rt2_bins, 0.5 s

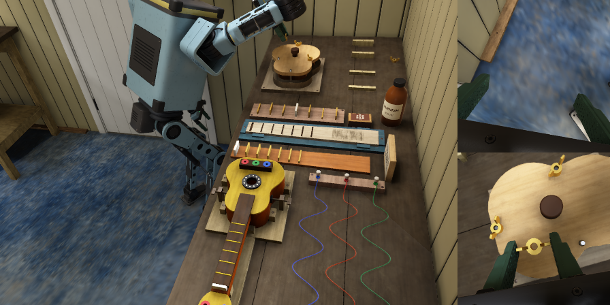R 449 -252 1050, 27 -41 -87, -85 -53 -1, 41. L 260 272 361, 38 -36 -85, -70 -72 -1, 110. Base. Camera -680 -1447 1825, 40 63 -66, 79 -60 -10

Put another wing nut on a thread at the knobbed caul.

0 79 106 117 129 128 79 182 128 128 128 128 128 128 0 128 128 128
